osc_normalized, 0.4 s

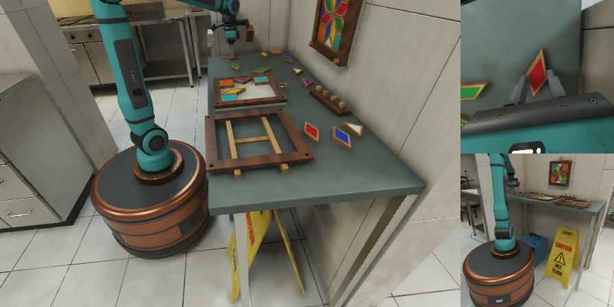R 507 341 882, 0 0 -100, 2 100 0, 39. Camera 396 -921 1232, 4 78 -63, 99 -10 -6

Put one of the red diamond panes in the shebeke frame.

[-0.004, -0.094, 0.212, -0.003, 0.002, -0.042, 0.46]
